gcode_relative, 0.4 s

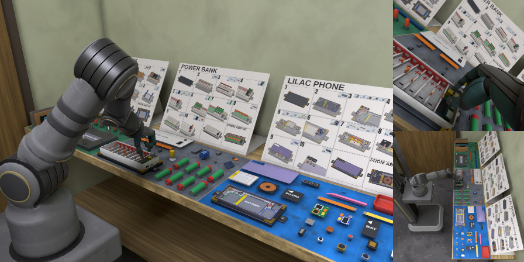R 457 108 56, 10 15 -98, 99 -4 9, 11, tips 13 23 105, 13 56 105, 6 37 62. Base. Camera -184 -594 494, 74 57 -37, 60 -80 -2

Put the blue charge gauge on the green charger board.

G91 G1 X49.2 Y-40.9 Z15.8 A0.0 B1.7 C-27.8 S18.3
M100 (thumb) 0.2 -4.6 0.1
M100 (index) 0.0 4.8 0.0
